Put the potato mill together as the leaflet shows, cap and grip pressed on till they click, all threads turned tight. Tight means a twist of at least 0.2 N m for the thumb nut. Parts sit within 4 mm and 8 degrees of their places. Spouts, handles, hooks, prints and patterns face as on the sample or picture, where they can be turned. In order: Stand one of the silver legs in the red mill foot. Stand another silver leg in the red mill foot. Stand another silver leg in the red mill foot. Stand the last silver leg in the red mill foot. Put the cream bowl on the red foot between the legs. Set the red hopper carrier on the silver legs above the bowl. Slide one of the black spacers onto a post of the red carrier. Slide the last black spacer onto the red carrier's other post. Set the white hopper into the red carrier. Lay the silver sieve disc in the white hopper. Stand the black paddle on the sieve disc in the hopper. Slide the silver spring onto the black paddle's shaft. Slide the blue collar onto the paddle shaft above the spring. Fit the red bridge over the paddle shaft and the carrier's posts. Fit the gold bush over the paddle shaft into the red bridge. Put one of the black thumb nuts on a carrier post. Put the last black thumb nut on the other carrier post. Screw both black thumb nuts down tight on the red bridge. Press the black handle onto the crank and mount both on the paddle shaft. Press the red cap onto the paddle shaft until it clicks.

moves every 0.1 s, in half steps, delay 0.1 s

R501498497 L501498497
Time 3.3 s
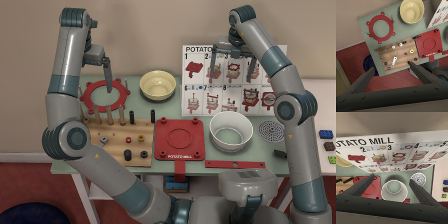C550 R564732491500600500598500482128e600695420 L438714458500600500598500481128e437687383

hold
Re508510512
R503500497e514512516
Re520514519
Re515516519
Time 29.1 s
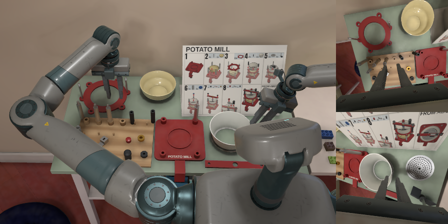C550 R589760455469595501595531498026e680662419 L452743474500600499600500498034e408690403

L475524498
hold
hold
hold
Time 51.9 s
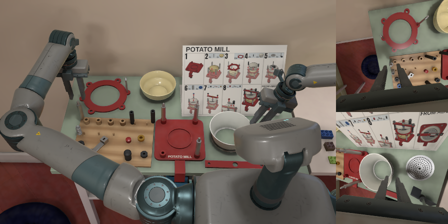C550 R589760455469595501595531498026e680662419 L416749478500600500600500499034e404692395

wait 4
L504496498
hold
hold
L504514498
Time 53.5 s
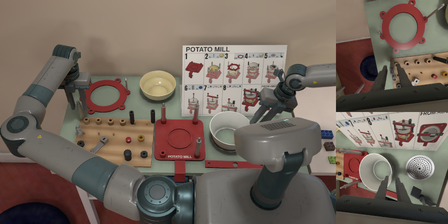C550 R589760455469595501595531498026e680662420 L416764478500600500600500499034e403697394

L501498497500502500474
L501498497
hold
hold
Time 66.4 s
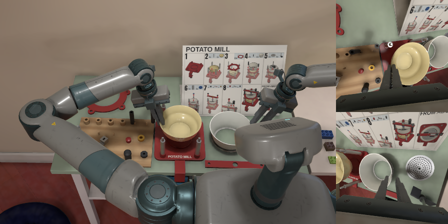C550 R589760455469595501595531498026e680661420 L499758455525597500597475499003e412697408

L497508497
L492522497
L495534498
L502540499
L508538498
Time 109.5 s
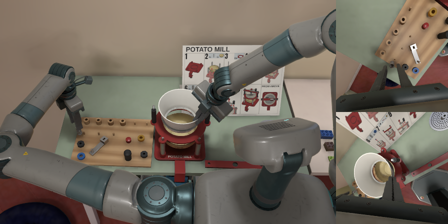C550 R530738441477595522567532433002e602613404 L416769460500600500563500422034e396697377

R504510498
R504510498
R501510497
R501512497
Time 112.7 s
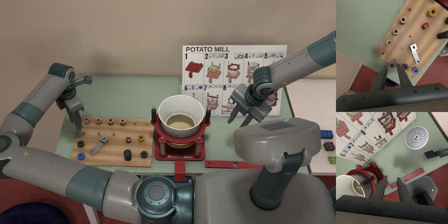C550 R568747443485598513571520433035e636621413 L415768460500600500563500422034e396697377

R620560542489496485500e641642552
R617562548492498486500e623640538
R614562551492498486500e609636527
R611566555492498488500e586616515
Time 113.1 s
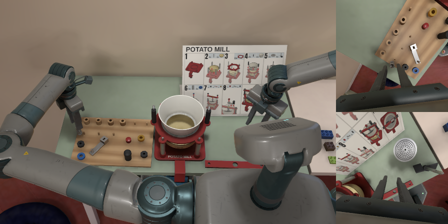C550 R588757451492599507574511434035e660644422 L416768460500600500563500422034e396697377

R606568559492498488500e562596511
R598570561493498490500e548590509
R587570561494498492500e539586508
R569564550e527576510
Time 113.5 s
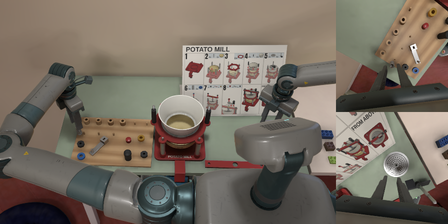C550 R605769461498600502575503434035e673662424 L415768460500600500563500422034e396697377

R549554535e513554509
R528534518
R512516508
hold
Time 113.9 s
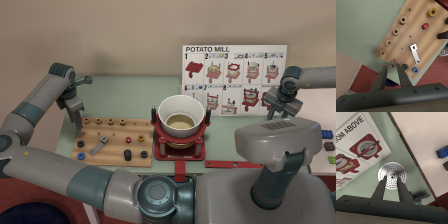C550 R612777467499600500576501434035e677672425 L416768460500600500563500422034e396697377

hold
hold
R502512499
R502526499
R503536497
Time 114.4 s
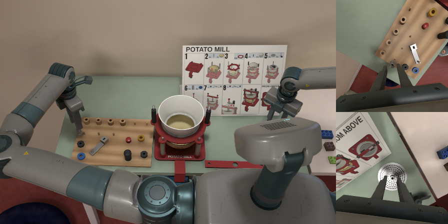C550 R613778467499600500576501435035e677672425 L415768460500600500563500422034e396697377

R501534497
R501522497500500500500
R502510499
hold
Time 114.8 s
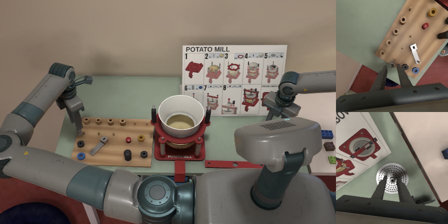C550 R613784467499600500576501435035e677676427 L416768460500600500563500422034e396697377

R504500498500500500474
hold
hold
R501498497
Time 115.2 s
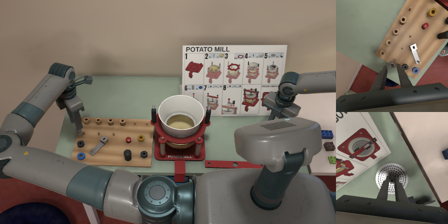C550 R613784467500600500576500435018e677676427 L415768460500600500563500422034e396697377

hold
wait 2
R497482497
R489462496
R472436495
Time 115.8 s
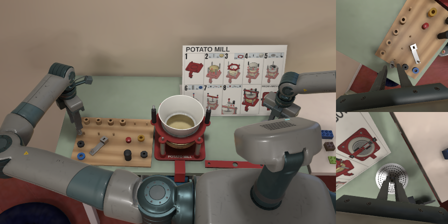C550 R613784467500600500576500435018e677676427 L416768460500600500563500422034e396697377

R450414492e468450506
R431400488e454440510
R419394487e444436512
R412392485e440438512
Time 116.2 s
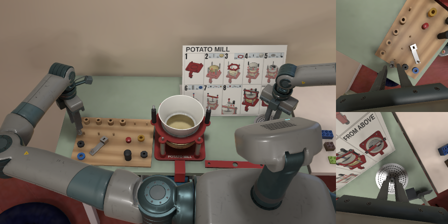C550 R606772466500600500576500435018e673669427 L416768460500600500563500422034e396697377

R409394484e435442512
R407396485e430442510
R405398484e425444510
R402400483e421446510
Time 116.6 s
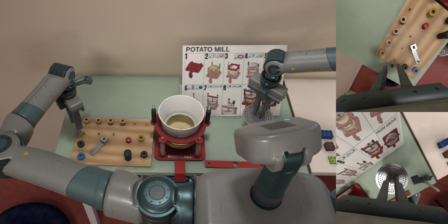C550 R590754464500600500576500435018e663658429 L415769460500600500563500422034e396697377

R399402482e417448507
R398406483e415452506
R395408482e409456504
R391412484e405458504
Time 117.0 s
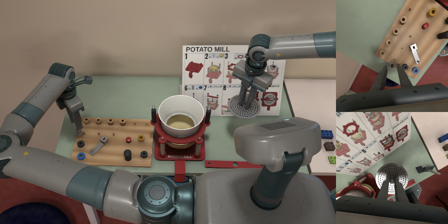C550 R573738462500600500576500435018e650648430 L415769460500600500563500422034e396697377

R389418483e400462502
R383424481e394468500
R381434480e390474500
R376448480e383484499
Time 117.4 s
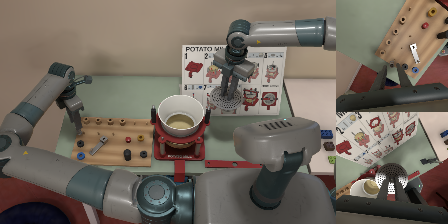C550 R555725460500600500576500435018e633641430 L415768460500600500563500422034e396697377

R372464480e379494500
R374498479e379512505
R382534482e383528509
R403574485e402544516
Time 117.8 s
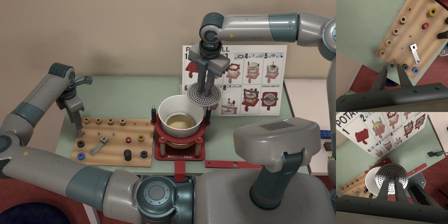C550 R533718457500600500576500435018e614639430 L415768460500600500563500422034e396697377

R427600489e421556521
R452616491e444564526
R473620493e459564525
R487606495
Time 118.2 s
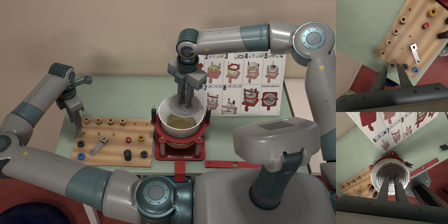C550 R519733455500600500576500435018e599647433 L415769460500600500563500422034e396697377

R496582495
R500548496
hold
hold
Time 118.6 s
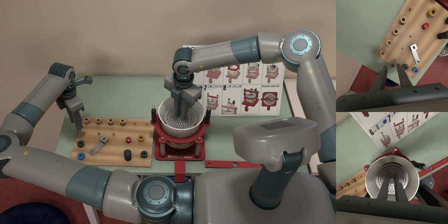C550 R517749454500600500576500435018e596655436 L415768460500600500563500422034e396697377

hold
hold
R502498499
R504502500
R504506500
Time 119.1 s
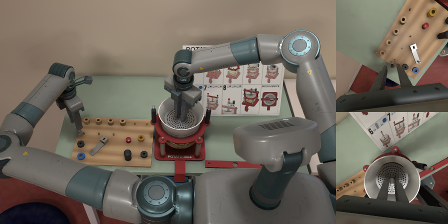C550 R517750454500600500576500435018e596655436 L415768460500600500563500422034e396697377

R504508498
R504508498
R504508498
R502508499
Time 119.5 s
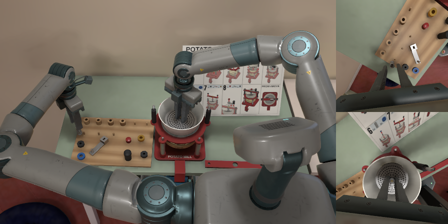C550 R517752455500600500576500435018e596656437 L415768460500600500563500422034e396697377

R501510497
R501510497
R503510497
R504508498
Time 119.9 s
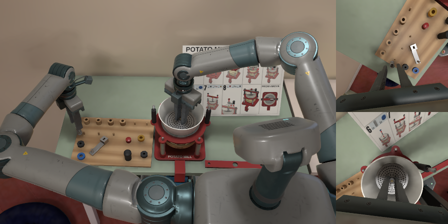C550 R517754455500600500576500435018e596657437 L415768460500600500563500422034e396697377

R503508497
R501508497
R501510497
R501510497
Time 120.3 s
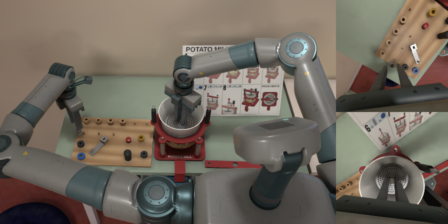C550 R517756455500600500576500435018e596659437 L415768460500600500563500422034e396697377

R502510499
R502506499
R504502498
hold
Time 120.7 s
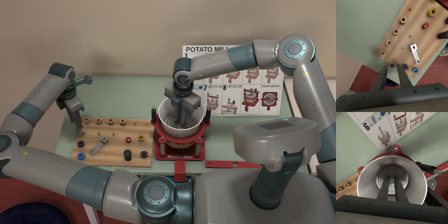C550 R517758455500600500576500435018e595660438 L415768460500600500563500422034e396697377

hold
hold
R501496497
hold
hold
R500496496
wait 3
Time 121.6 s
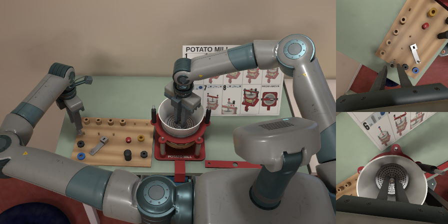C550 R517758454500600500576500435018e595660438 L415768460500600500563500422034e396697377

R504498498500500500518
hold
hold
R501498497
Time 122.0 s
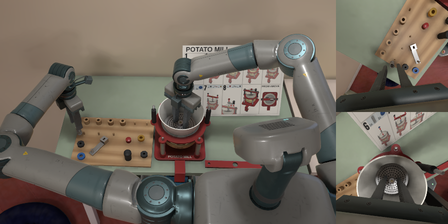C550 R517758454500600500576500435036e595660438 L415768460500600500563500422034e396697377

R501494497
R501476497
R505450496
R514416492e517452484
R527392481e531434477
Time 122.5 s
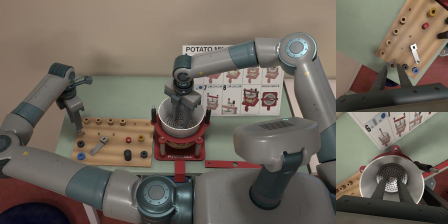C550 R517754454500600500576500435036e596658437 L415769460500600500563500422034e396697377

R549384469
R572390456
R595410448500500500500
R612430442500500500497
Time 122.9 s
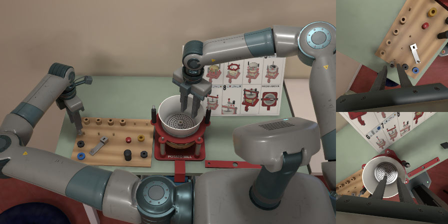C550 R525736449499600501576501435036e604646433 L415768460500600500563500422034e396697377

R625454443e618452470
R633472444e623462470
R639488447e625476471
R640500451497500499497e627490470
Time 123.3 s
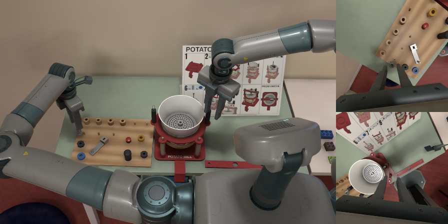C550 R545728440499600501576502435033e625636428 L416768460500600500563500422034e396697377

R644510458e629502469
R644518465e631512469
R645526471e630522467
R644532478499500498500e628530463
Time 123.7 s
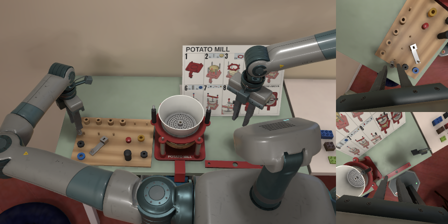C550 R569729434499600501576501435030e647635422 L416768460500600500563500422034e396697377

R643536485e627540460
R641540490e625546456
R641544495e621554451
R639548500e617560448
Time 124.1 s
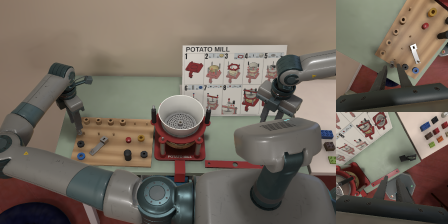C550 R592736432499600501576501435030e670641415 L416768460500600500563500422034e396697377

R635552506e609566446
R626554511e598568446
R603552510e577560456
R577544509
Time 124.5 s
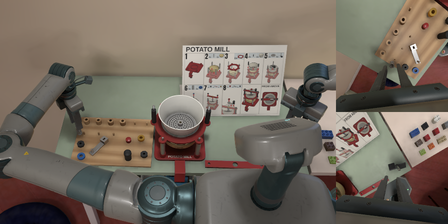C550 R614745433499600500576501435030e689651405 L416768460500600500563500422034e396697377

R546528505
R523514503
hold
hold
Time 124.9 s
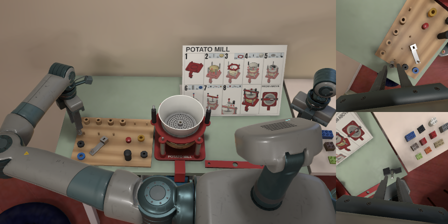C550 R622749434499600500576501435030e697658400 L416768460500600500563500422034e396697377

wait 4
R502500499
hold
hold
R501518497 L501516497
R501540497 L501534497
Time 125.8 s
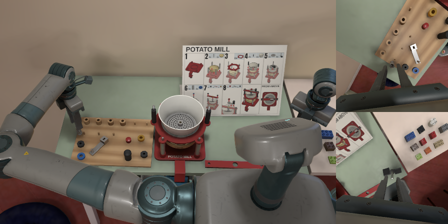C550 R622750434500600501576501435030e697658400 L416768460500600500563500422034e396697377

R501568497 L501546497
R501584497 L500542500
R501580497500500500500e501562530 L502528499
R503564497e502556523
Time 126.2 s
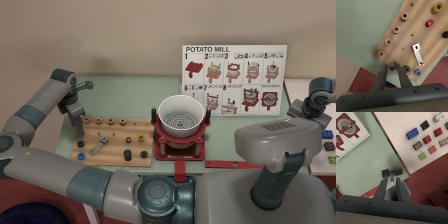C550 R622761434500600500576500435030e697663404 L415776460500600500563500422034e396699378

R501538497 L501502497
hold
hold
R501500497500500500470 L501498497500498500474
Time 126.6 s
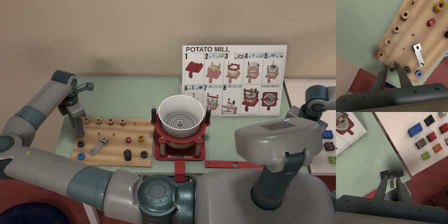C550 R622767434500600500576500435030e697670407 L415777460500600500563500422034e396699378

hold
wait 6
L502496499
hold
hold
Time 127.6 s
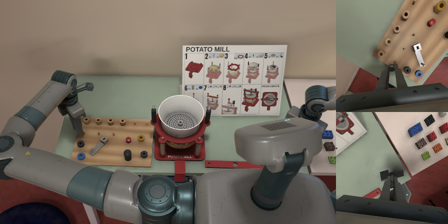C550 R622767434500600500576500435010e697670407 L415777460500600500563500423019e396699378

R497484499
R492466502
R471440504
R451424507500498500500
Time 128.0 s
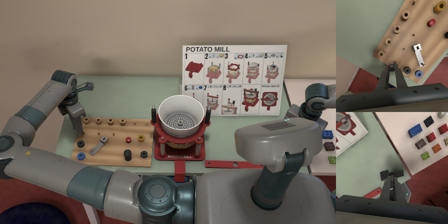C550 R621764434500600500576500435010e697669407 L415777460500600500564500423019e396699378

R431410512500496500500e443438530 L502498499
R418404513500496500500e431434536
R410400515500494500500e424430535
R407402514501494502500e418432533
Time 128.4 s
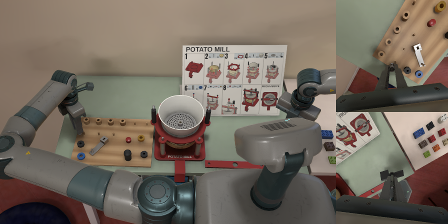C550 R609750437500600500577500436010e689660411 L415777460500600500563500423019e396699378

R405404513501494502500
R403406514501494502500
R401408515500492500500
R400410517500492500500e407448527
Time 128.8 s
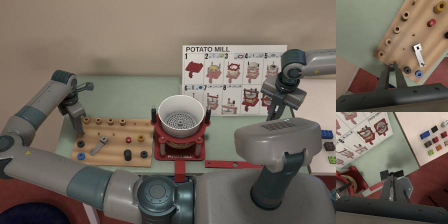C550 R593734440500600500579500439010e675648416 L415777460500600500563500423019e396699378

R398412518501492502500e403452524
R396414517501492502500e402454521
R393418516501490502500e399462520
R391422517501490502500e394466518
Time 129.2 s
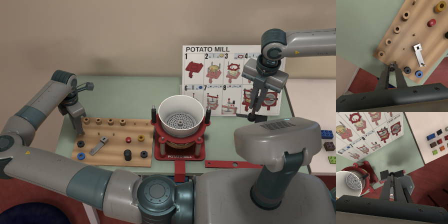C550 R576719443500600500582500443010e659640420 L415777460500600500563500423019e396699378

R388426519501490502500e389472518
R386430519501490502500e385476518
R383438518500490500500e380484517
R379448520501490502500e375490515
